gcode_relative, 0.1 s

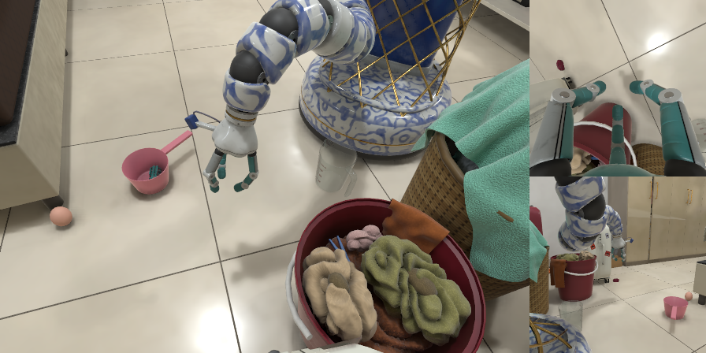R 818 -164 327, 32 -7 -94, -92 23 -33, 40, tips 0 -28 147, 24 14 147, -24 14 147. Camera 1149 88 851, -57 -27 -77, -47 88 4

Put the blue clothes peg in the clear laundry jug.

G91 G1 X2.5 Y19.1 Z5.8 A2.5 B-0.2 C-3.3 S40.6
